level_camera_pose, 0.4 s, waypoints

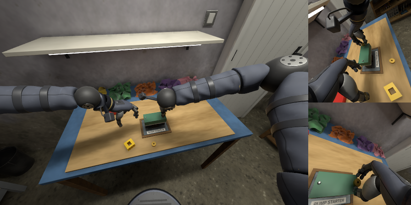R 55 434 380, -1 100 1, 25 0 97, 28, tips 15 25 124, 24 68 125, 7 68 125, -10 40 66, -21 39 60. L -128 413 313, 0 100 0, -74 0 -67, 71, tips 15 -4 125, 24 -89 126, 6 -89 125, -10 -40 66, -21 -39 60. Base. Head -2 43. Camera 558, 0 69 73, 100 0 0
R514609345499600501525500597028t500500500i500500500m500500500r500500500l500500500 L468603328500600500426500433071t500500500i500500500m500500500r500500500l500500500 B500500500 E500500

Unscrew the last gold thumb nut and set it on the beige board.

R514609345500600500581500558029t500501500 L468603328500600500426500433070l499500500
